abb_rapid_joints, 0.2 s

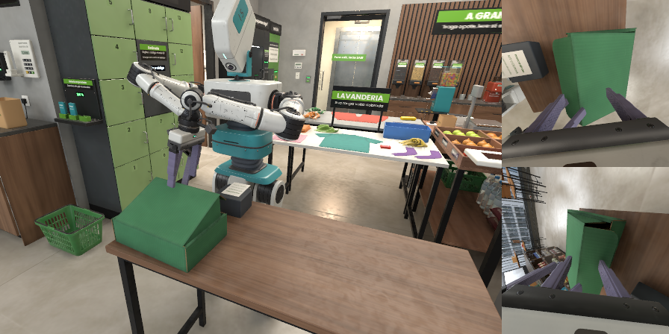R joints 112 17 -121 123 41 -60 30, 487 14 164, 68 27 -69, -71 -3 -71, 66. L joints 86 25 -73 84 87 -94 -25, 525 69 197, 7 -18 -98, 99 11 5, 102. Torso joints 406. Base. Camera 1123 663 558, -81 -46 -36, -50 87 2
T_ROB_R: MoveAbsJ [112.1,16.7,-120.9,123.3,41.4,-60.4,30.3], vmax, fine, tool0;
T_ROB_R: g_MoveTo 65.8;
T_ROB_L: MoveAbsJ [85.9,24.6,-72.9,84.4,86.7,-94.0,-25.0], vmax, fine, tool0;
T_ROB_L: g_MoveTo 101.7;
Set_torso [406.0];
Set_base [0.0,0.0,0.0];

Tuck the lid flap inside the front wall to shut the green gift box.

T_ROB_R: MoveAbsJ [112.0,16.6,-120.9,123.2,41.3,-60.4,30.2], vmax, fine, tool0;
T_ROB_L: MoveAbsJ [87.0,23.6,-72.8,81.7,86.2,-94.1,-30.4], vmax, fine, tool0;
T_ROB_L: g_MoveTo 79.6;
Set_base [0.1,0.0,0.0];
